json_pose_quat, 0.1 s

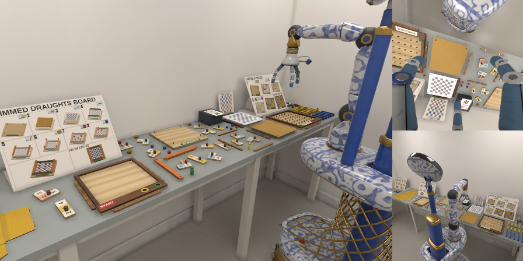R 377 120 317, 0 0 -100, 0 100 0, 136, tips 0 -76 147, 66 38 147, -66 38 147. Base. Camera -613 1184 542, 83 -43 -36, -45 -89 3
{"arm": {"position": [0.377, 0.120, 0.317], "rotation": [0.000, 0.000, -1.000, 0.000], "gripper": 0.136, "thumb": [0.000, -0.076, 0.147], "index": [0.066, 0.038, 0.147], "middle": [-0.066, 0.038, 0.147]}, "base": [0.000, 0.000, 0.000]}

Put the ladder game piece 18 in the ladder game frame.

{"arm": {"position": [0.387, 0.076, 0.318], "rotation": [0.000, -0.013, -1.000, 0.000], "gripper": 0.119, "thumb": [0.000, -0.067, 0.146], "index": [0.057, 0.033, 0.146], "middle": [-0.057, 0.033, 0.146]}}
